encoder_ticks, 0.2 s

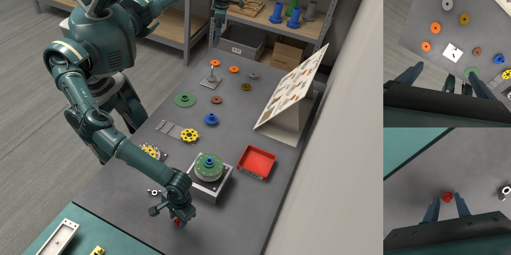R joints 89 34 -115 39 -70 74 -71, 604 -400 878, -1 0 -100, -95 30 1, 36. L joints 107 79 -81 112 -77 112 -124, 362 383 1111, 0 0 -100, 34 -94 0, 110. Torso joints 402. Base. Camera 853 -847 1862, -30 62 -72, 88 47 4
3059,2439,742,2486,1253,2894,1239,36,3263,2941,1121,3319,1171,3323,635,110,402,0,0,2048

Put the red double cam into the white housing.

3061,2440,742,2488,1253,2895,1240,0,3263,2941,1121,3319,1171,3323,635,110,402,0,0,2048
